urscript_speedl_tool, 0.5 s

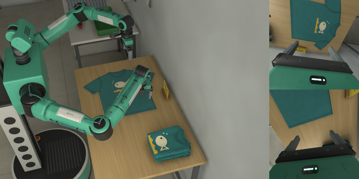R -4 1251 1233, -7 99 11, 99 6 13, 110. L -71 1114 1482, 0 100 0, -27 0 96, 110. Base. Camera 1438, -2 69 72, 100 3 0

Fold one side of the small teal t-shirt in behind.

speedl(in_tool([0.058, 0.015, -0.026, -0.08, -0.20, -0.26]), a=5) # right
rq_move(0) # right
speedl(in_tool([0.000, 0.000, 0.000, 0.00, 0.00, 0.00]), a=5) # left
rq_move(0) # left
set_base([0.000, 0.000, 0.000])
